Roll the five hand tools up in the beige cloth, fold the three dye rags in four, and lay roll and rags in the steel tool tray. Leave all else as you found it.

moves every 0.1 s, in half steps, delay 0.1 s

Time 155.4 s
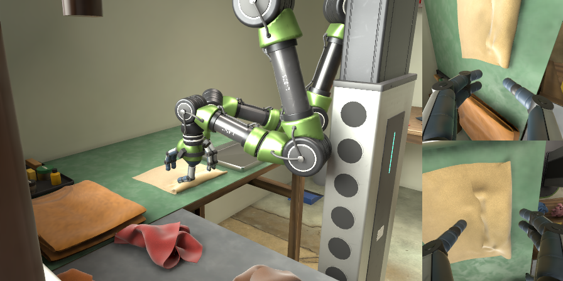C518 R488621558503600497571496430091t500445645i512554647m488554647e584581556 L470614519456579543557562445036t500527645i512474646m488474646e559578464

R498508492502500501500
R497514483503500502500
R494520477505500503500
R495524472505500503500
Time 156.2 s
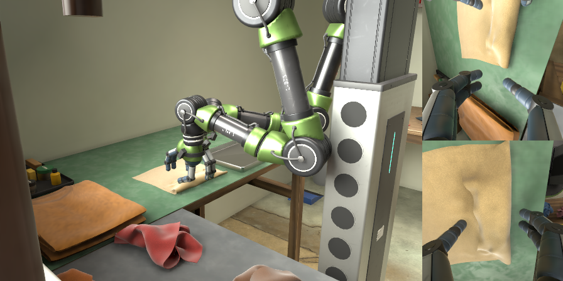C518 R487628553500600500572500430091t500445645i512554647m488554647e584581554 L470614519456579543557562445036t500527645i512474646m488474646e559578463

R502522497
R501512498
hold
hold
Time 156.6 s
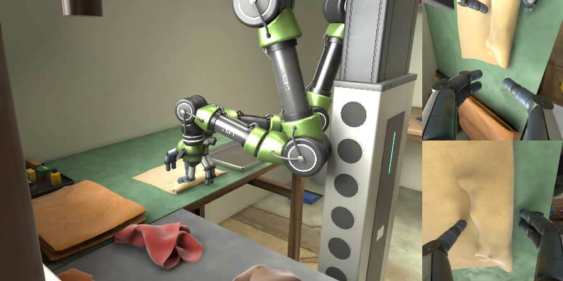C518 R486631552500600501572500430091t500445645i512554647m488554647e584581554 L470614519456579543557562445036t500527645i512474646m488474646e559578463

hold
Rt500505500i500496500m500496500
Ri500495500
Rt500505500m500495500
Rt500505500i500495500m500495500
Rt500505500i500495500m500495500
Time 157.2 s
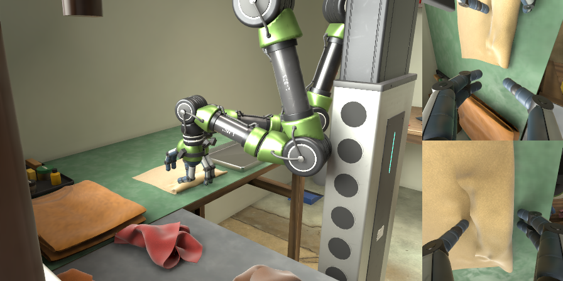C518 R486631552500600501571500430083t500450645i512550647m488550647e584580554 L470614519456579543557562445036t500527645i512474646m488474646e559578463

Rt500505500i500495500m500495500
Rt500505500i500495500m500495500
Rt500505500i500495500m500495500
Rt500505500i500495500m500495500
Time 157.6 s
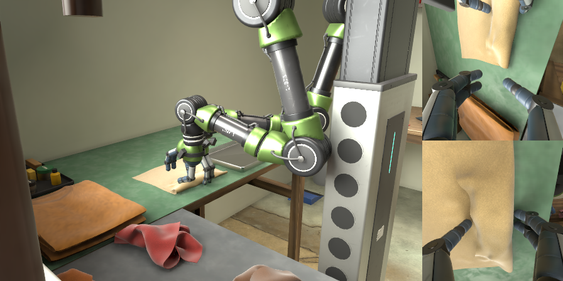C518 R486631552500600501571500430072t500455645i512545647m488544647e584580554 L470614519456579543557562445036t500527645i512474646m488474646e559578463

Rt500505500i500495500m500495500
Rt500505500i500495500m500495500
Rt500505500i500495500m500495500
Rt500505500i500495500m500495500
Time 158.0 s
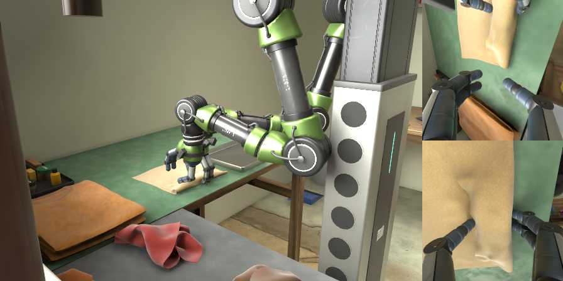C518 R486631552500600501571500430060t500461645i512539647m488539647e584580554 L470614519456579543557562445036t500527645i512474646m488474646e559578463

Rt500505500i500495500m500495500
Rt500505500i500495500m500495500
Rt500505500i500495500m500495500
Rt500505500i500495500m500495500
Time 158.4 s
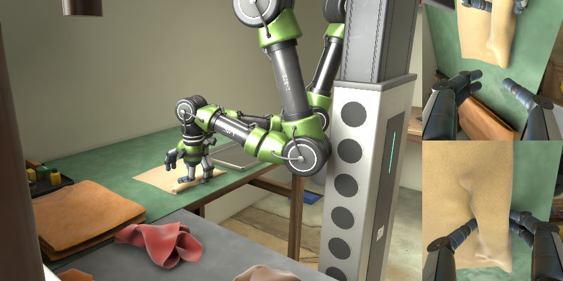C518 R486631552500600501572500430051t500467645i512535647m488534647e584580554 L471614519456579543557562445036t500527645i512474646m488474646e559578463

R503500499t500502500m500495500
Rt500501500i500494500m500494500
hold
Ri500494499m500494499
Rt500501499i500493499m500494499
Rm500494499
Rt500501500
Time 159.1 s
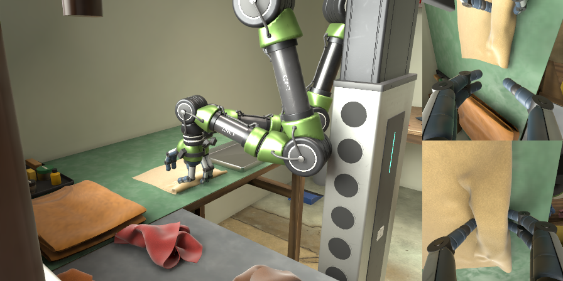C518 R486631552500600500572500430050t500465646i512532647m488532647e584581554 L471614519456579543557562445036t500527645i512474646m488474646e559578463

Rt500501500m500494500
Rt500501500i500494500
Rt500501500m500494500
Ri500494499m500494499
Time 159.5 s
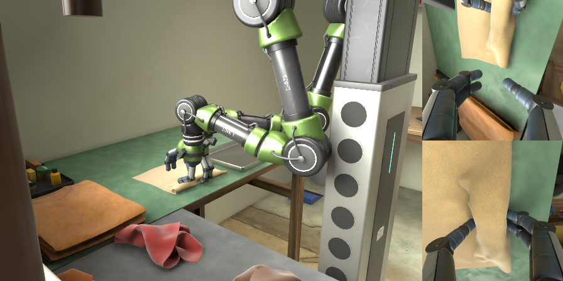C518 R486631552500600500572500430050t500463646i512530647m488530647e584581554 L471614519456579543557562445036t500527645i512474646m488474646e559578463

Rt500501500i500493499m500493499
Rt500501499i500493499
Rt500501499
Rt500500499i500493499m500494499
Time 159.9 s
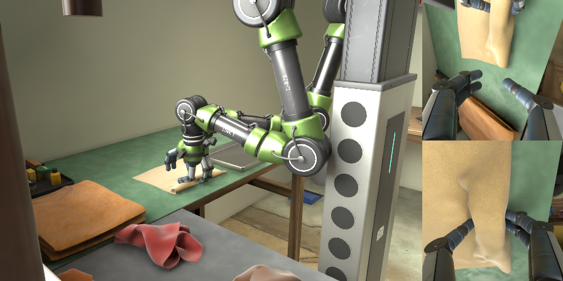C518 R486631552500600500572500430050t500460646i512528647m488528647e584581554 L471614519456579543557562445036t500527645i512474646m488474646e559578463

Rm500494499
Rt500501500i500493499m500494499
Rt500501500
Rt500501501m500494500
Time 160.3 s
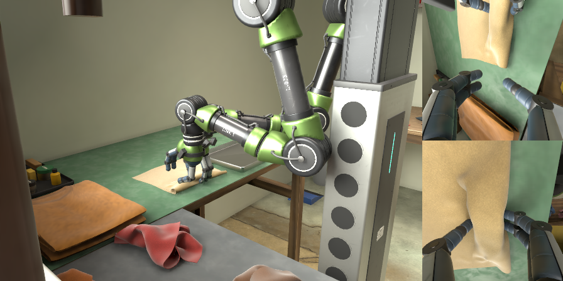C518 R486631552500600500572500430050t500458645i512526647m488525647e584581554 L471614519456579543557562445036t500527645i512474646m488474646e559578463

Rt500501500i500494499
Rt500501500i500494499m500494499
Rt500500499i500494500m500493500
Rm500493499
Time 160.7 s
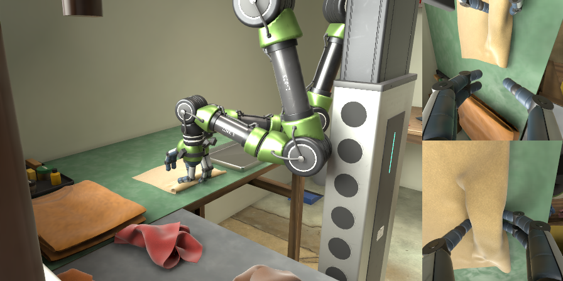C518 R486631552500600500572500430050t500456645i512523647m488523647e584581554 L471614519456579543557562445036t500527645i512474646m488474646e559578463

Rt500501500i500494499
Rt500501501i500492499m500492499
hold
Rt500501500i500493499m500493499
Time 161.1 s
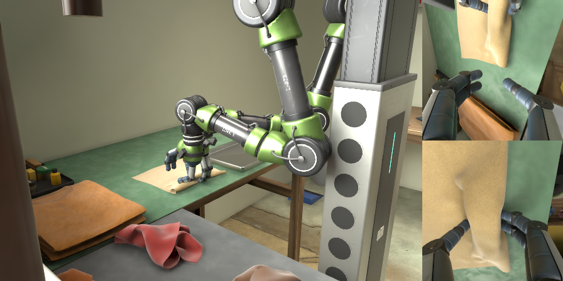C518 R486631552500600500572500430050t500453645i512520647m488520647e584581554 L471614519456579543557562445036t500527645i512474646m488474646e559578463

Rt500501500i500492499m500493499
Rt500500499i500497499m500492499
Rt500501500
Rt500501500m500492499
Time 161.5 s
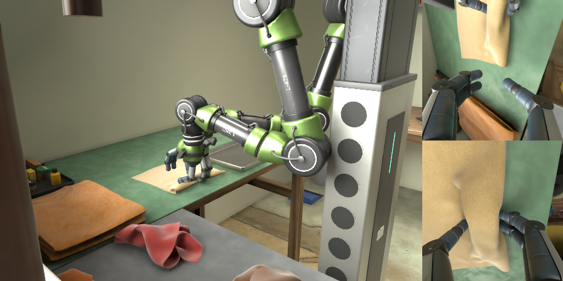C518 R486631552500600500572500430050t500450645i512518647m488517648e584581554 L471614519456579543557562445036t500527645i512474646m488474646e559578463

Rm500492499
Rm500492499
Rm500491499
Rt500501500m500490498
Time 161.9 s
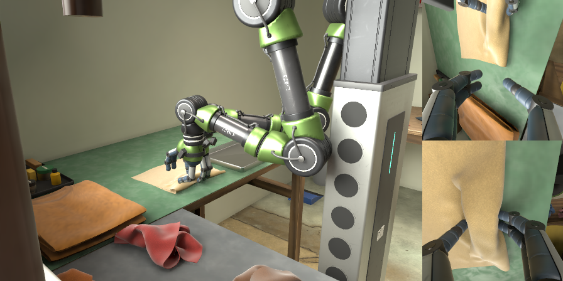C518 R486631552500600500572500430050t500449645i512517647m488516648e584581554 L471614519456579543557562445036t500527645i512474646m488474646e559578463

Rt500504500i500497499m500493497
Rt500509500i500494498m500490496
Rt500514500i500492497m500488495
Rt500515500i500492497m500487495
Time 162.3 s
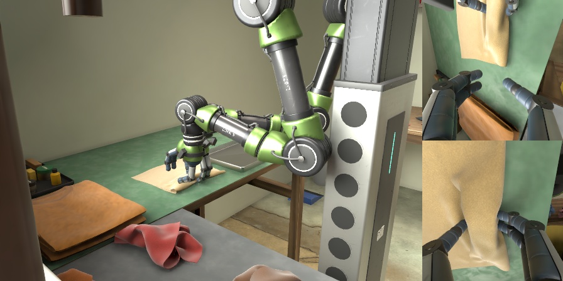C518 R486631552500600500572500430049t500449645i512516646m488515648e584581554 L471614519456579543557562445036t500527645i512474646m488474646e559578463

Rt500514500
hold
hold
hold
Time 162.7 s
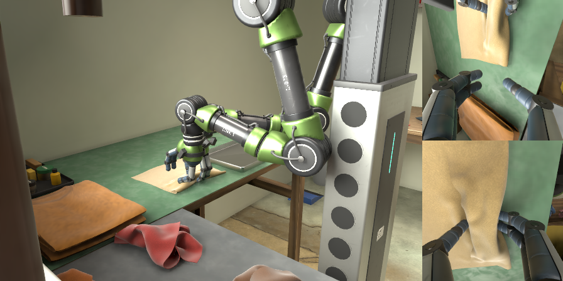C518 R486631552500600501572500430047t500450645i512515646m488515648e584581554 L471614519456579543557562445036t500527645i512474646m488474646e559578463

hold
hold
hold
hold
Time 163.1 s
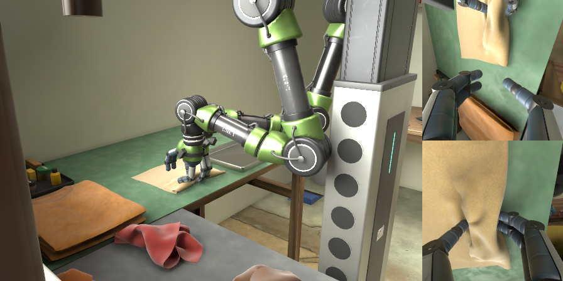C518 R486631552500600501572500430047t500450645i512515646m488514648e584581554 L471614519456579543557562445036t500527645i512474646m488474646e559578463

hold
hold
hold
hold
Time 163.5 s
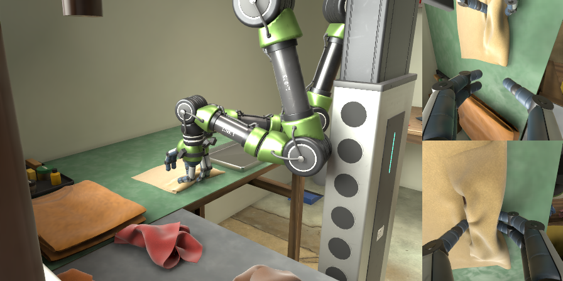C518 R486631552500600501571500430047t500450645i512514645m488514648e584581554 L471614519456579543557562445036t500527645i512474646m488474646e559578463

hold
hold
hold
hold
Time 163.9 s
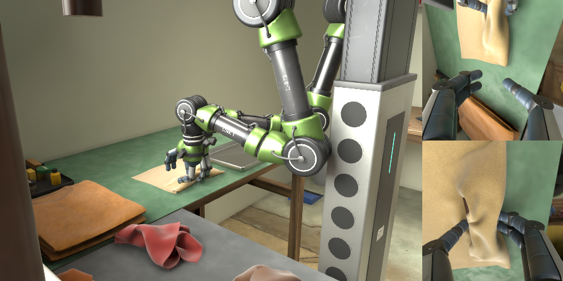C518 R486631552500600501571500430047t500450645i512514645m488514647e584581554 L471614519456579543557562445036t500527645i512474646m488474646e559578463

hold
hold
hold
hold
hold
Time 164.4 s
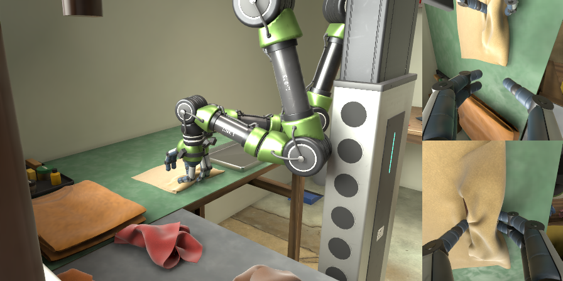C518 R486631552500600501571500430047t500450645i512514645m488514647e584580554 L471614519456579543557562445036t500527645i512474646m488474646e559578463

hold
R503502499497500498500
R502500501495500497500
R502498501491500492500
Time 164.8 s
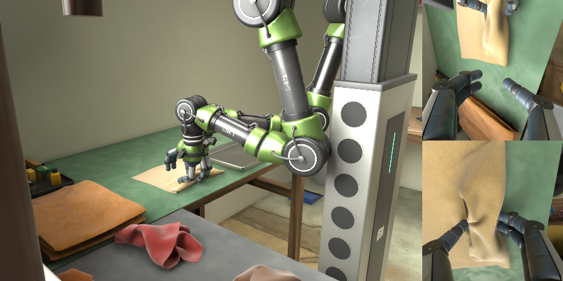C518 R486631552500600500571500430047t500450645i512514645m488514647e584580554 L471614519456579543557562445036t500527645i512474646m488474646e559578463

R501494503489500488500
R501492503486500485500
R498492503484500484500t500511500i500496499m500490496
R498492503485500483500t500507500i500498500m500492497
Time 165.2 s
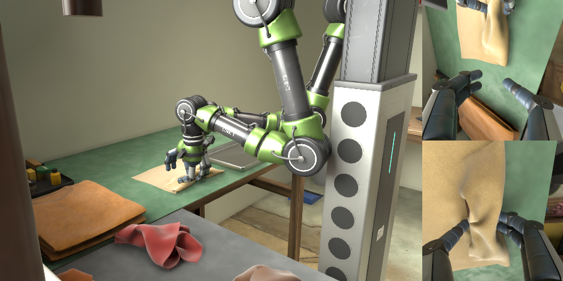C518 R486630553506600495571492430044t500452645i512512645m488513647e581580555 L471614519456579543557562445036t500527645i512474646m488474646e559578463

R498492503485500483500t500506500m500493498
R498490503484500484500
R497488505484500484500m500492498
R497488505482500483500t500507500i500498499m500492497
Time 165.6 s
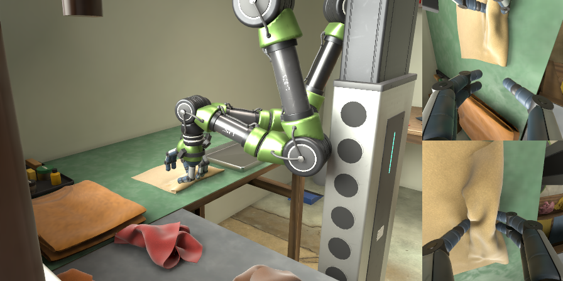C518 R486629553515598486570480431042t500453645i512512645m488512647e575578556 L470614519456579543557562445036t500527645i512474646m488474646e559578463

R497488505482500483500t500508500i500497499m500491497
R495490507482500483500t500508500i500495499m500492498
R495490507484500484500t500509500i500495499
R495490507484500484500t500510500i500494499m500491497
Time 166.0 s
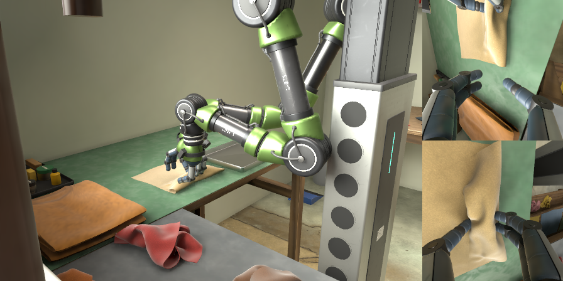C518 R485627554524594477567466434037t500456645i512511645m488509647e569576557 L470614519456579543557562445036t500527645i512474646m488474646e559578463

R497492505484500484500t500511499i500493498m500490496
R497494505484500484500t500510499m500490496
R495492507486500485500t500506499i500495499m500493498
R497492505489500488500t500506500i500495500m500494500
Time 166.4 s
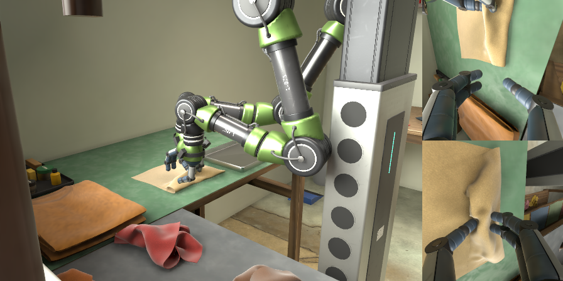C518 R484626554533589468564455438020t500465645i512505644m488500644e563573559 L470614519456579543557562445036t500527645i512474646m488474646e559578463

R498492503491500492500t500506500i500495500m500495500
Rt500507499i500494499m500495499
R502498501t500507499i500494499m500495498
Rt500506498i500494499
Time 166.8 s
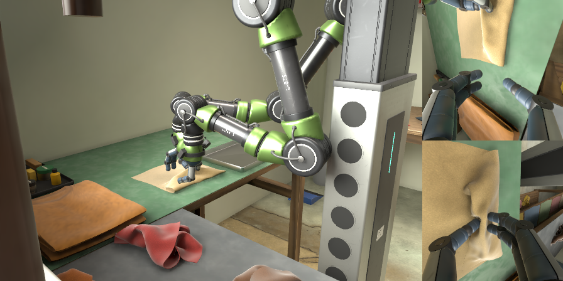C518 R483625555538585463561447441009t500471645i512499644m488496644e559570561 L470614519456579543557562445036t500527645i512474646m488474646e559578463

Rt500506499
R503500499t500504499m500497499
Rt500500501i500499500m500499500
Rt500498501m500500501
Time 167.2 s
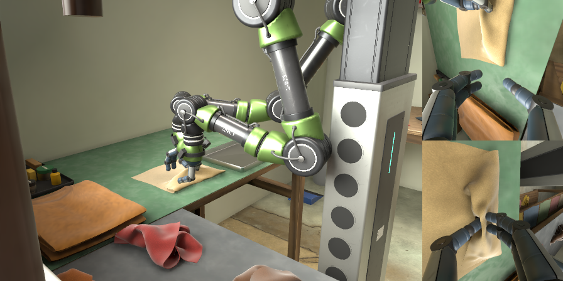C518 R483625555538585463561447441004t500475644i512496644m488496644e559570561 L471614519456579543557562445036t500527645i512474646m488474646e559578463

Ri500499500
hold
Rm500500499
hold
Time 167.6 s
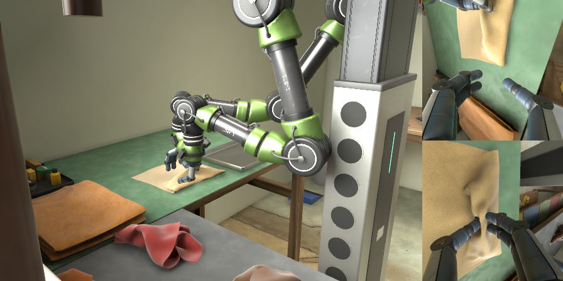C518 R483624555538585463561447441006t500473645i512497645m488496645e559570561 L470614519456579543557562445036t500527645i512474646m488474646e559578463

R503502499502500501500t500501500
R504500498503500502500
R505500496505500506500m500499500
R508500496509500508500t500502499i500498499
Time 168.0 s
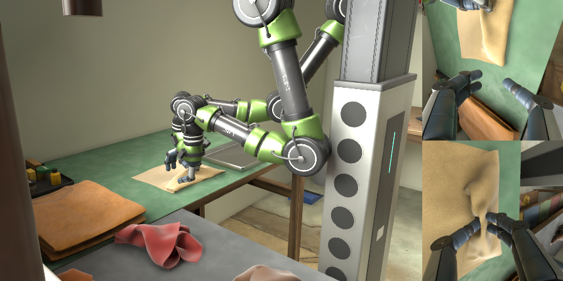C518 R483624555538585464561448440006t500473645i512497645m488496644e559570561 L470614519456579543557562445036t500527645i512474646m488474646e559578463

R509498494513500513500t500503499i500497499m500498499
R510496492514500515500t500504499m500497499
R511496491516500516500t500504499i500496498
R511496491516500516500t500500502i500504502m500505503
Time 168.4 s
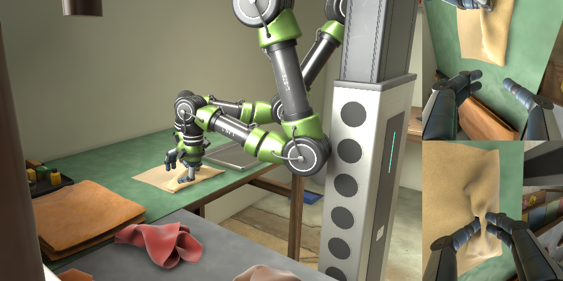C518 R484624554532589469564455437004t500474644i512496645m488495644e564573559 L470614519456579543557562445036t500527645i512474646m488474646e559578463

R511498491516500516500t500502501
R511498491515500517500t500502501m500505502
R511496491515500517500t500504501
R511496491515500517500t500504500
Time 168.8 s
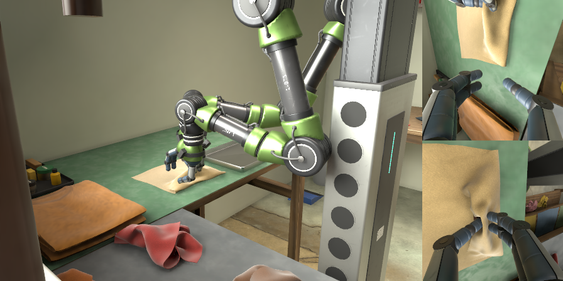C518 R485624553524594477567467434006t500476645i512499646m488499647e570576557 L470614519456579543557562445036t500527645i512474646m488474646e559578463

R511496491518500517500t500505500
R514498490518500517500t500505500
R512498489518500517500t500505500
R514500490516500516500t500505500
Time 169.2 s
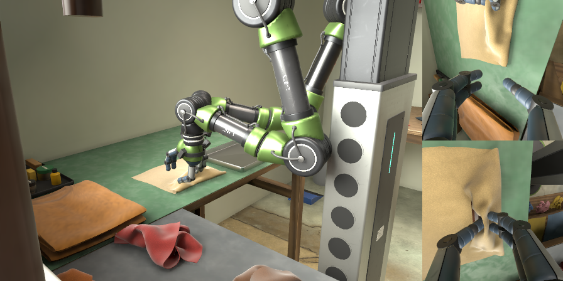C518 R487624552514598487570480431001t500481645i512500647m488500647e576578555 L470614519456579543557562445036t500527645i512474646m488474646e559578463

R512498489515500517500t500505500
R514500490514500515500t500505500
R511498491513498513500t500505500
R509498494510500510500t500505500
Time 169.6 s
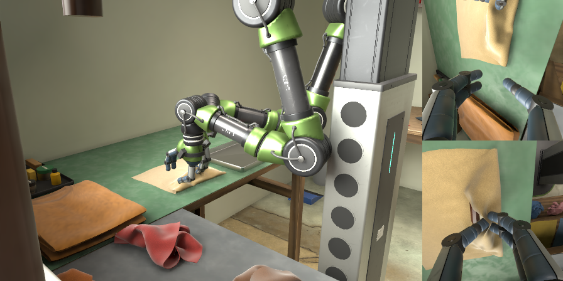C518 R488624550505600495571493430000t500487646i512500647m488500647e582580554 L470614519456579543557562445036t500527645i512474646m488474646e559578463

R506498495507500507500t500506500
Rt500507499
Rt500503499i500498499m500498499
Rt500507496i500494497m500494497
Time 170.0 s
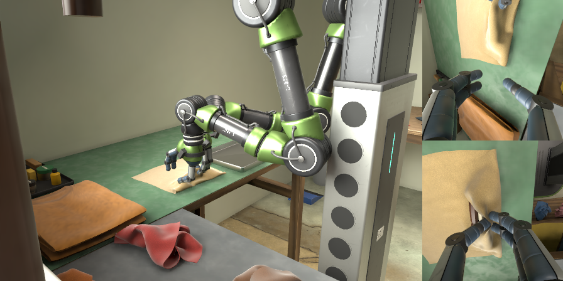C518 R489624550501600500571500430000t500490647i512502648m488502648e585581554 L470614519456579543557562445036t500527645i512474646m488474646e559578463

Rt500511495i500491496m500491496
Rt500513494i500490495m500489495
Rt500513494i500490495
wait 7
R501498503
R498500503
R494500508
R489500512
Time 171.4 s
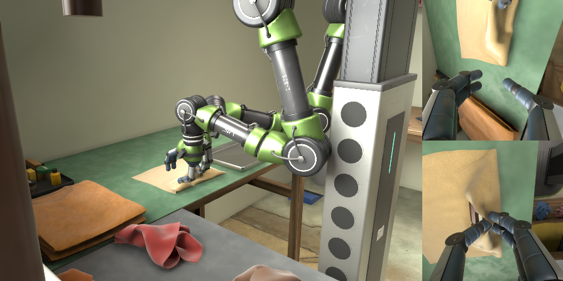C518 R489624550500600500571500430000t500490646i512501647m488502647e585581554 L471614519456579543557562445036t500527645i512474646m488474646e559578463

R487500515
R484500516499498502500
R484500516
R487500515
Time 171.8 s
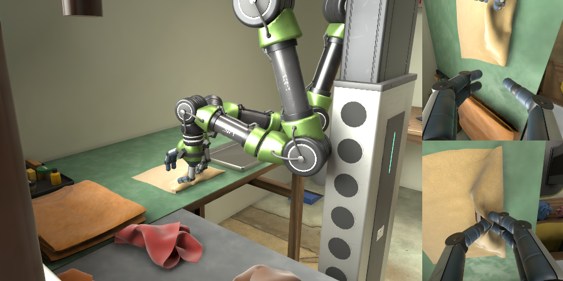C518 R487624552500600500572500430000t500490646i512501647m488502647e583580554 L470614519456579543557562445036t500527645i512474646m488474646e559578463

R489500512
R494500508
R497500505
hold
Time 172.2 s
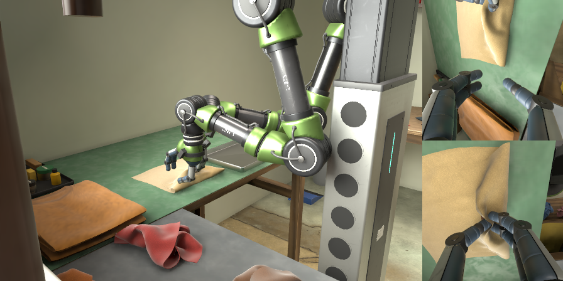C518 R484624554500600500572500431000t500490646i512501647m488502647e582580555 L470614519456579543557562445036t500527645i512474646m488474646e559578463

hold
hold
R502498501m500490495
Rt500505497i500500498m500499498
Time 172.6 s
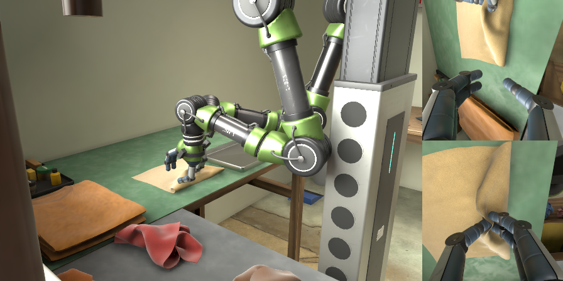C518 R484624554500600500572500431000t500490646i512501647m488502647e582580555 L470614519456579543557562445036t500527645i512474646m488474646e559578463

R499496502t500490499i500516500m500516500
R498496503t500485500i500522500m500522500
Rt500479501i500520500m500520500
R498498503i500518500m500518500
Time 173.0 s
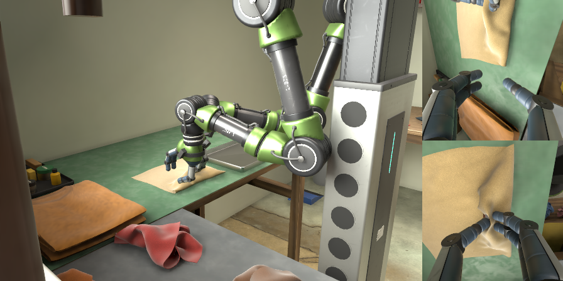C518 R484624555500600500572500431012t500483645i512513647m488513647e581580555 L470614519456579543557562445036t500527645i512474646m488474646e559578463

R498498503500502500500i500511500m500511500
hold
R499498504m500502500
R499496504
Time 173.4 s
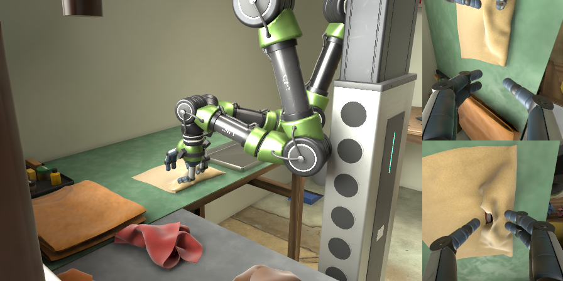C518 R483624555500600500572500430043t500469646i512529647m488529647e580580555 L470614519456579543557562445036t500527645i512474646m488474646e559578463

R498496503
R498496503
hold
R499498502
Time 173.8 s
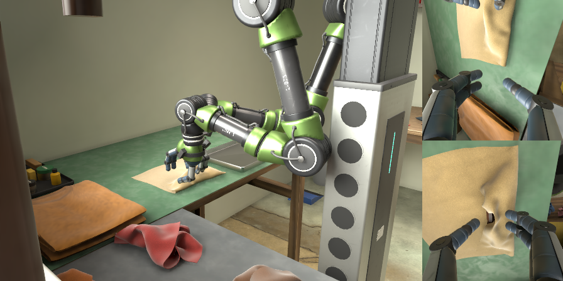C518 R482624556500600500571500430044t500469646i512530647m488530647e580579555 L470614519456579543557562445036t500527645i512474646m488474646e559578463

R499498502
hold
R502498501
hold
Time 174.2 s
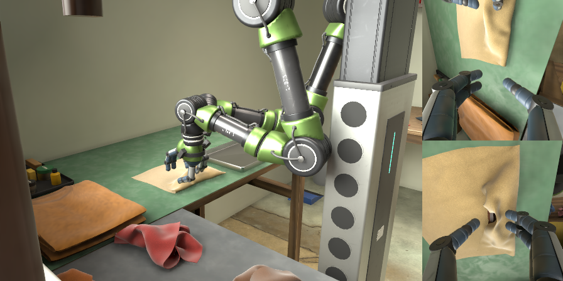C518 R482624556500600500571500430044t500469646i512530647m488530647e579579555 L470614519456579543557562445036t500527645i512474646m488474646e559578463

hold
R502498501 L499498502498504503500t500504500i500496500m500496500
R499498504 L495498504495508507500
R496500509 L489496509491518513500
R493500514 L483496510486526517500
R490500518 L478496514482532519500
